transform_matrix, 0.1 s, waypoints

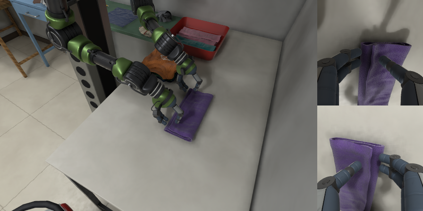R 459 -242 45, 30 -1 -95, -94 -16 -30, 32, tips 0 -25 145, 12 24 146, -12 24 147. L 468 -28 44, 30 -1 -95, 95 -4 30, 32, tips 0 25 145, 12 -24 147, -12 -24 146. Base. Camera 607 -671 659, -28 59 -76, 90 43 0
right matrix: 0.149 -0.942 0.301 0.459 -0.987 -0.159 -0.010 -0.242 0.057 -0.296 -0.954 0.045; gripper: 0.032; thumb: 0.000 -0.025 0.145; index: 0.012 0.024 0.146; middle: -0.012 0.024 0.147
left matrix: 0.039 0.953 0.300 0.468 0.999 -0.039 -0.007 -0.028 0.005 0.300 -0.954 0.044; gripper: 0.032; thumb: 0.000 0.025 0.145; index: 0.012 -0.024 0.147; middle: -0.012 -0.024 0.146
base: 0.000 0.000 0.000

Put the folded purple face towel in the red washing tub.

right matrix: 0.155 -0.977 0.146 0.436 -0.988 -0.157 -0.003 -0.235 0.026 -0.144 -0.989 0.049; index: 0.012 0.025 0.147
left matrix: 0.039 0.988 0.149 0.444 0.999 -0.039 -0.003 -0.033 0.003 0.149 -0.989 0.048; gripper: 0.033; thumb: 0.000 0.026 0.145; index: 0.012 -0.025 0.146; middle: -0.012 -0.025 0.146
